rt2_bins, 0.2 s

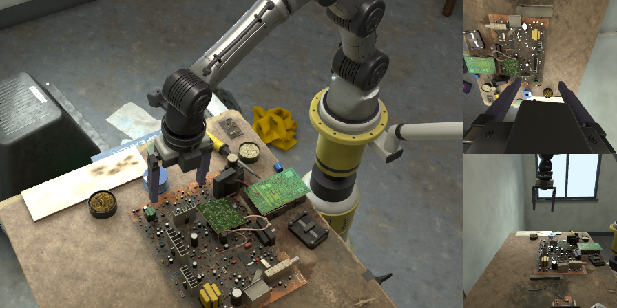R 480 100 271, 7 -7 -99, 100 -2 7, 80. Camera 762 723 1177, -34 -54 -77, -86 50 3

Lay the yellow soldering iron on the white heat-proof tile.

0 125 130 125 131 129 121 0
